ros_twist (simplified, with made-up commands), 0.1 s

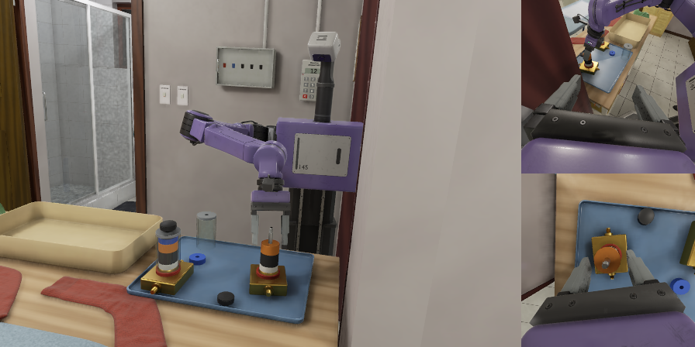R 599 -159 131, 35 6 -93, 15 -99 -1, 64. L 393 130 338, 26 -83 -49, -97 -24 -9, 94. Base. Camera 1495 -147 521, -97 -5 -24, -6 100 5

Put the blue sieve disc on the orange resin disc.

right_twist: {linear: {x: -0.117, y: -0.164, z: 0.012}, angular: {x: -0.02, y: 0.09, z: -0.18}}
right_gripper: {position: 0.064}
left_twist: {linear: {x: 0.000, y: 0.000, z: 0.000}, angular: {x: 0.00, y: 0.00, z: 0.00}}
left_gripper: {position: 0.094}
cmd_vel: {linear: {x: 0.000, y: 0.000}, angular: {z: 0.00}}
